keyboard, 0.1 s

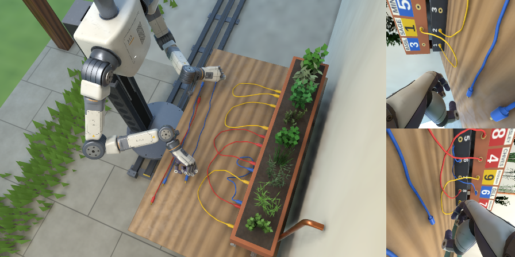R -180 1361 401, -19 67 -72, 97 0 -26, 16, tips 17 25 106, 17 69 108, 7 44 74, -10 40 66, -21 39 59. L -16 1362 962, 23 67 71, -95 0 31, 16, tips 17 -25 107, 17 -68 107, 6 -44 75, -10 -40 66, -21 -39 59. Base. Camera 1422, -9 90 42, 99 10 0

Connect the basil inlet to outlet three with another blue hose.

R> f6 L> f6 x1
